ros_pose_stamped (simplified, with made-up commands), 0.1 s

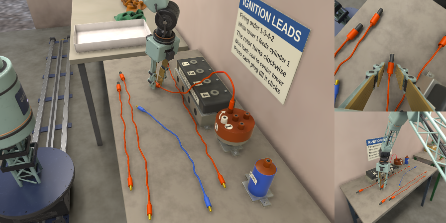R 762 -115 28, -10 19 -98, 88 47 0, 39. Camera 539 -1132 712, 20 74 -64, 97 -26 0
pose: {position: {x: 0.7625, y: -0.1150, z: 0.0278}, orientation: {x: -0.510, y: -0.854, z: -0.054, w: 0.091}}
gripper: {position: 0.0390}

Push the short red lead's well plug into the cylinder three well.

pose: {position: {x: 0.7624, y: -0.1152, z: 0.0276}, orientation: {x: -0.510, y: -0.854, z: -0.054, w: 0.091}}
gripper: {position: 0.0000}
